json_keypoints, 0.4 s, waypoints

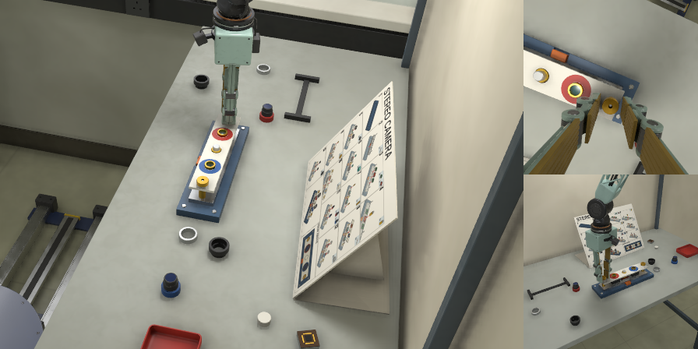R 641 435 893, 0 0 -100, -25 97 0, 36. Base. Camera 889 -829 1851, -9 74 -67, 98 19 8
{"arm": {"points": [640.6, 435.1, 1013.3, 647.7, 407.6, 893.4, 633.4, 462.0, 893.3]}, "base": [0.0, 0.0, 0.000]}

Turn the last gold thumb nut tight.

{"arm": {"points": [640.5, 435.1, 1014.0, 644.2, 425.3, 894.0, 636.9, 444.2, 894.0]}}
